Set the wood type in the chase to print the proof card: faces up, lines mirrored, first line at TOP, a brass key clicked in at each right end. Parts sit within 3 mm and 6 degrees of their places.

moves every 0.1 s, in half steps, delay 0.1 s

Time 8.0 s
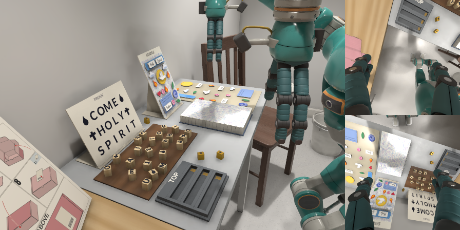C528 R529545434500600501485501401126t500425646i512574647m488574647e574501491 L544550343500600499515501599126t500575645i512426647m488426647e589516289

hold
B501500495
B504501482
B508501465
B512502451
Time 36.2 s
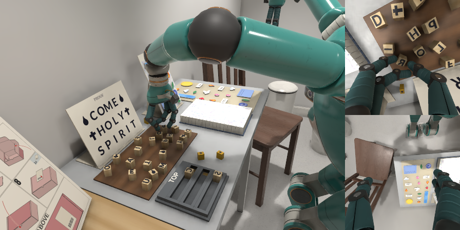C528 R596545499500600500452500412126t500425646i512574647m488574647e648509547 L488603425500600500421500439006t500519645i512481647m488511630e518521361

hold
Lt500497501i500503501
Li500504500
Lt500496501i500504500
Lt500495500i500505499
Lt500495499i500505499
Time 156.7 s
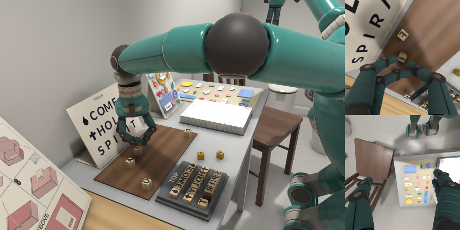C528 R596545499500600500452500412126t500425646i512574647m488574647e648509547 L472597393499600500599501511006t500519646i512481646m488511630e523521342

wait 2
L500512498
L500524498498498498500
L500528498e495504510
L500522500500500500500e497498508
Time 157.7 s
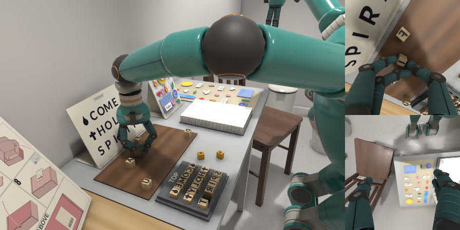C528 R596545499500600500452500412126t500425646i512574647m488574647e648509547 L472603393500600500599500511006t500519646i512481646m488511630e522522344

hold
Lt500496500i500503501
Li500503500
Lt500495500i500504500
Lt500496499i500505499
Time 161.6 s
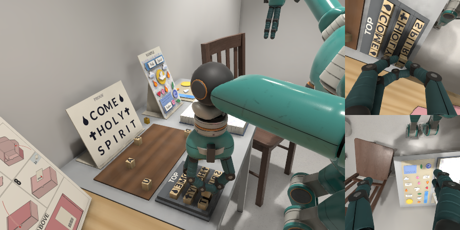C528 R596545499500600500452500412126t500425646i512574647m488574647e648509547 L516597347498600503600502493000t500513646i512484647m488509631e571541295

L500522500
L500512500
hold
hold
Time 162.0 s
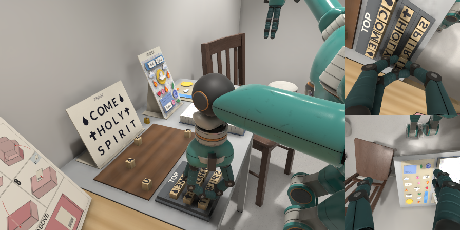C528 R596545499500600500452500412126t500425646i512574647m488574647e648509547 L516600347498600503600502495000t500513646i512484647m488509631e572540295

L500502500t500503499i500501500
Li500501500
Lt500503499i500501500
Lt500504499i500500499
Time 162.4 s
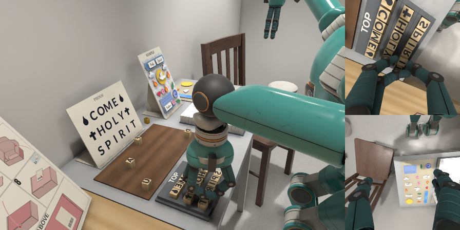C528 R596545499500600500452500412126t500425646i512574647m488574647e648509547 L516600347498600503600502495002t500516646i512484647m488510630e572540295

Lt500505501i500499500
Lt500504501i500499500
hold
hold
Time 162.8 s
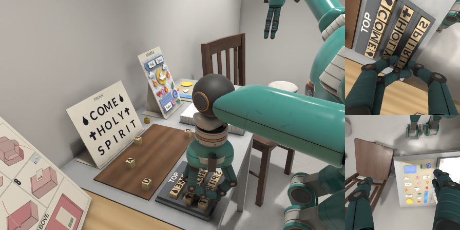C528 R596545499500600500452500412126t500425646i512574647m488574647e648509547 L516600347498600503600502495007t500521646i512484647m488511630e572540295

Lt500500499
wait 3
L500484500
L502472502
L511476513498502500500
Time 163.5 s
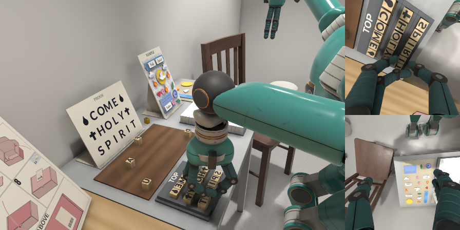C528 R596545499500600500452500412126t500425646i512574647m488574647e648509547 L516597347498600503600502495007t500521645i512484647m488511630e572540295

L519486528498506500500e490504503
L531494546498510500500
L540496559498510498500
L545500563498510498500
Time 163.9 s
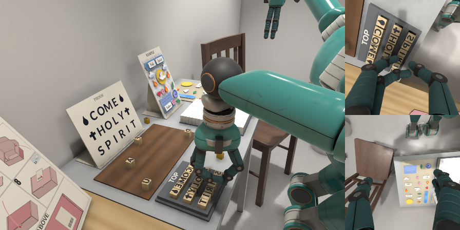C528 R596545499501600500452500412126t500425646i512574647m488574647e648509547 L522595356498600502599502489007t500521645i512484647m488511630e569539296

L544506561498512498500e466490512
L533508546498510498500
L521508530500506500500
L510506515500502500500
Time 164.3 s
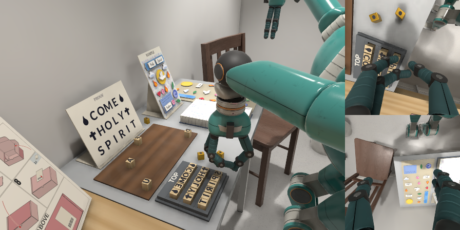C528 R596545499501600500452500412126t500425646i512574647m488574647e648509547 L530596366499600500598501482007t500521645i512484647m488511630e562537299

L504502504
hold
hold
L500510500
L502520500502500500500
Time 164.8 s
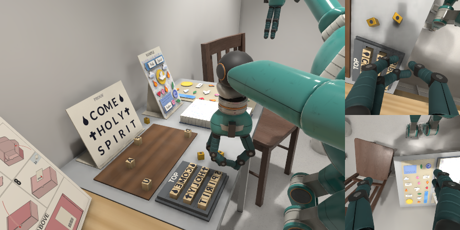C528 R596545499500600500452500412126t500425646i512574647m488574647e648509547 L530597367499600500598501482007t500521645i512484647m488511630e562536299

L502522500
L500518500
L496510496
L495504491
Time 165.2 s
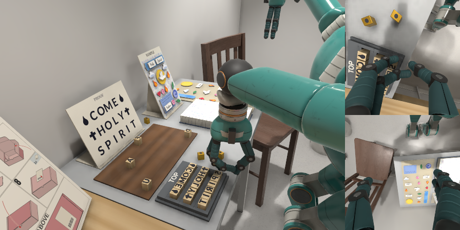C528 R596545499500600500452500412126t500425646i512574647m488574647e648509547 L531601367499600501598501482007t500521645i512484647m488511630e562536299

L495500489
L495500489
L495500489
L495500491
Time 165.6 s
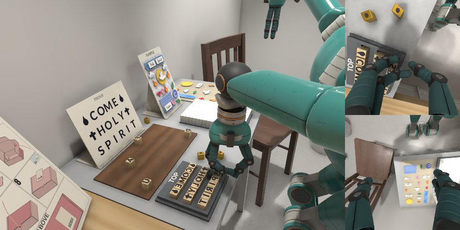C528 R596545499500600500452500412126t500425646i512574647m488574647e648509547 L529601365499600501598501482007t500521645i512484647m488511630e564537298

L497500494
L500500500
L507500513
L507500527
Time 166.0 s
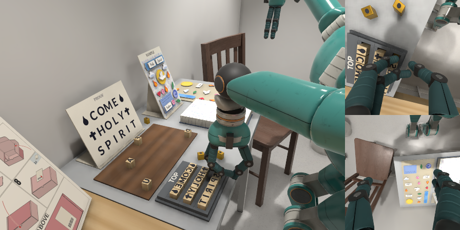C528 R596545499500600500452500412126t500425646i512574647m488574647e648509547 L529601364499600501598501482007t500521645i512484647m488511630e564536298

L480496536
L450492539
L434498537
L436506533
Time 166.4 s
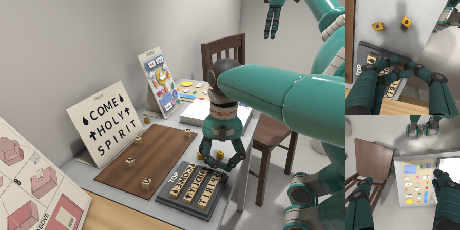C528 R596545499500600500452500412126t500425646i512574647m488574647e648509547 L523600372499600501598501482007t500521645i512484647m488511630e552531305

L460506516
L482500498
L493498489
L495500487
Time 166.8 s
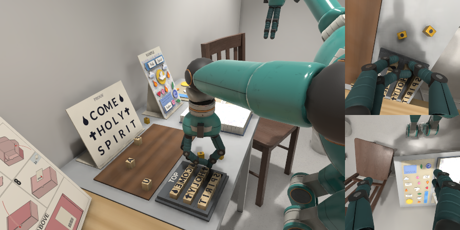C528 R596545499500600500452500412126t500425646i512574647m488574647e648509547 L515601374499600501598501482007t500521645i512484647m488511630e548529308

L495500487
L495500489
hold
hold
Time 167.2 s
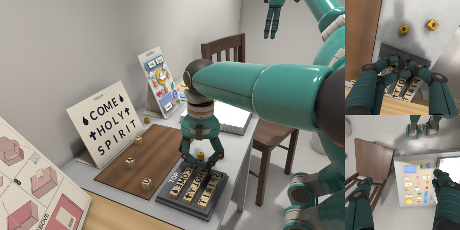C528 R596545499500600500452500412126t500425646i512574647m488574647e648509547 L514601372499600501598501482007t500521645i512484647m488511630e549530307

L504500504
L505500511
L505492511
L505484509
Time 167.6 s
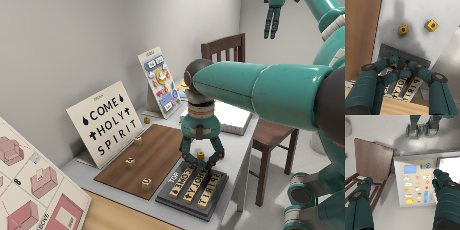C528 R596545499500600500452500412126t500425646i512574647m488574647e648509547 L515601373499600501598501482007t500521645i512484647m488511630e549529308

L505472507
L503466506
L502476502
L500492500
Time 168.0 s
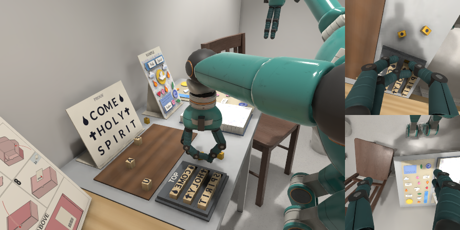C528 R596545499500600500452500412126t500425646i512574647m488574647e648509547 L515595374499600501598501482007t500521645i512484647m488511630e549529308

hold
hold
L501500510500486500500
L504500521500470500500
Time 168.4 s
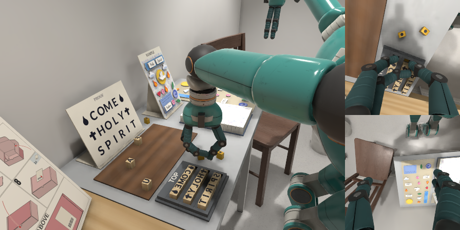C528 R596545499500600500452500412126t500425646i512574647m488574647e648509547 L515595375499600501599501486007t500521645i512484647m488511630e548529308

L505502531500452500500
L506508539500438498500
L507514543500432498500
L508516541500434500500
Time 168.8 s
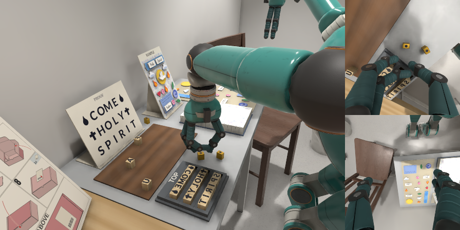C528 R596545499501600500452500412126t500425646i512574647m488574647e648509547 L517596383500600500596500529007t500521645i512484647m488511630e542526314

L507516531500450500500e477488526
L504514521500466500500e486486519
L501506510502482500500
hold
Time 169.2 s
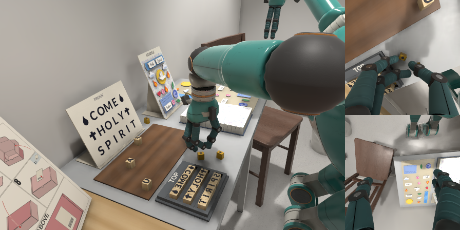C528 R596545499501600500452500412126t500425646i512574647m488574647e648509547 L518599388500600500584500555007t500521645i512484647m488511630e538524318

hold
hold
L498512502
L498524502498502502500
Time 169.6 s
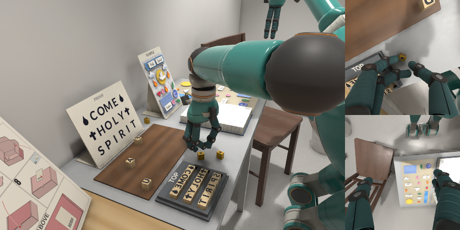C528 R596545499500600500452500412126t500425646i512574647m488574647e648509547 L518600388500600501584500555007t500521645i512484647m488511630e538524318

L498526500
L500520500
L500512500
hold
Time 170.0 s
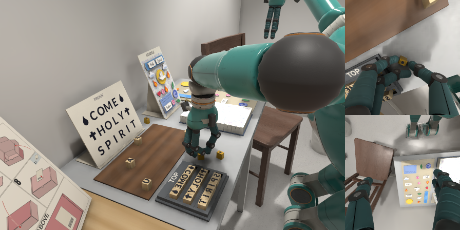C528 R596545499500600500452500412126t500425646i512574647m488574647e648509547 L517604388499600500584501554007t500521645i512484647m488511630e537524320

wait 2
Lt500497501i500505499
hold
Lt500496501i500505499
Lt500495500i500505499
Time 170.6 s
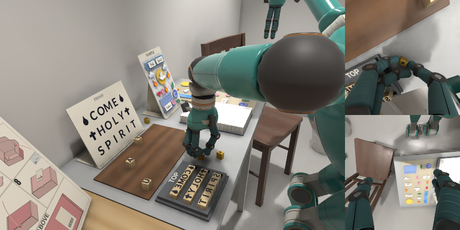C528 R596545499500600500452500412126t500425646i512574647m488574647e648509547 L517604388499600500584501554003t500519646i512487647m488511630e537524320

Lt500494499i500506498
Lt500493499
Lt500492498
Lt500491497
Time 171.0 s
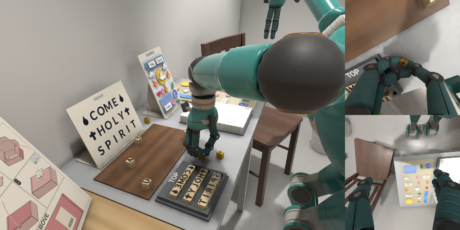C528 R596545499500600500452500412126t500425646i512574647m488574647e648509547 L517604388499600500584501554000t500516647i512487647m488510630e537524320

Lt500490497
Lt500490496
hold
hold
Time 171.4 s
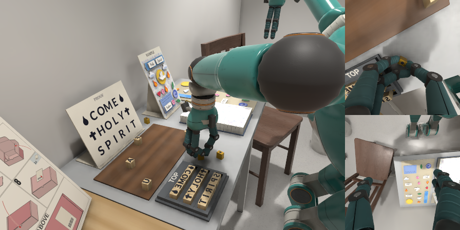C528 R596545499500600500452500412126t500425646i512574647m488574647e648509547 L517604388499600500584501554000t500515646i512486647m488510630e537524320

L500486500
L500470500
L500456500
L500450498500502500500
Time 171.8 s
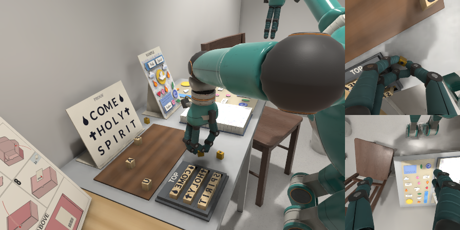C528 R596545499501600500452500412126t500425646i512574647m488574647e648509547 L517599388499600500584501554000t500514646i512486647m488510631e538524318

L501462488500514500500
L501482474500526500500
L503494458500542500500
L504498446500554502500
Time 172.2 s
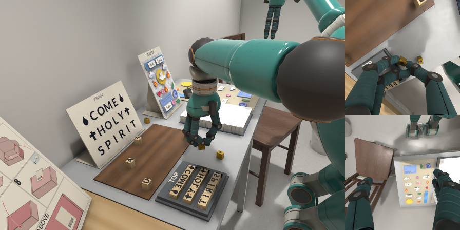C528 R596545499500600500452500412126t500425646i512574647m488574647e648509547 L518593382499600500593501536000t500514646i512486647m488510631e543526313

L502502442500558502500
L502508446500558502500
L503510458500546500500
L501508472500530500500
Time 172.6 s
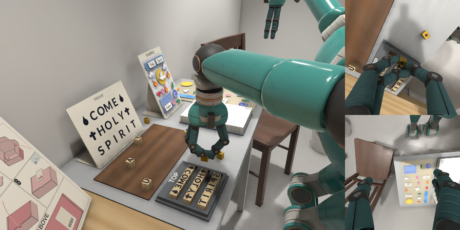C528 R596545499500600500452500412126t500425646i512574647m488574647e648509547 L518595371498600502600502496000t500514646i512486647m488510631e553531304

L500504486498514500500
L500502496498504500500
L500500500
hold
L500500500500498500500
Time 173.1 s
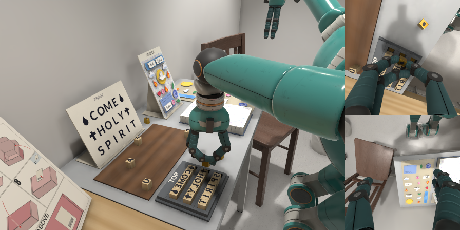C528 R596545499500600500452500412126t500425646i512574647m488574647e648509547 L518595370498600501599502490000t500514646i512486647m488510631e554532303

L500504500502490502500e505510494
L500508502504482504500
L500514502504488502500
L500522498502496500500
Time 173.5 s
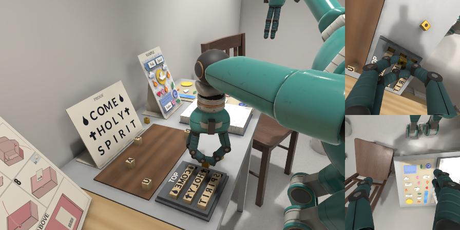C528 R596545499500600500452500412126t500425646i512574647m488574647e648509547 L518597370496600503600504498000t500514646i512486647m488510631e555533303

L500524500
L500520500
L500512500
hold
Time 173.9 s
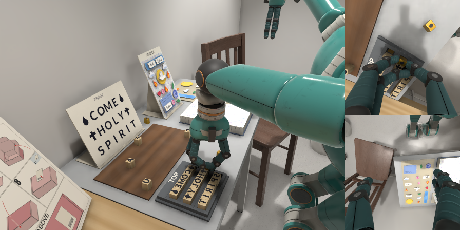C528 R596545499500600500452500412126t500425646i512574647m488574647e648509547 L518601370496600503600504499000t500514646i512486647m488510631e555533303

hold
Lt500503499i500501500
Li500501500
Lt500503499i500501500
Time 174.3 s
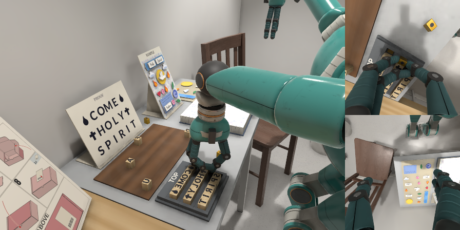C528 R596545499500600500452500412126t500425646i512574647m488574647e648509547 L518601370496600503600504499001t500516646i512486647m488510630e555533303

Lt500503499i500500499
Lt500504499i500500499
Lt500504499
Lt500504501i500500501
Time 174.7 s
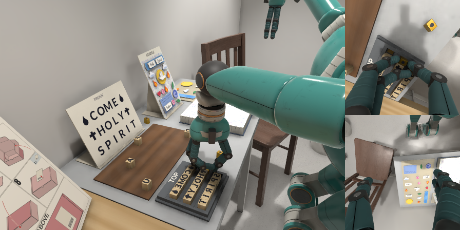C528 R596545499500600500452500412126t500425646i512574647m488574647e648509547 L518601370496600503600504499005t500520645i512486646m488511630e555533303

Lt500502501i500500501
hold
hold
hold
L500482500
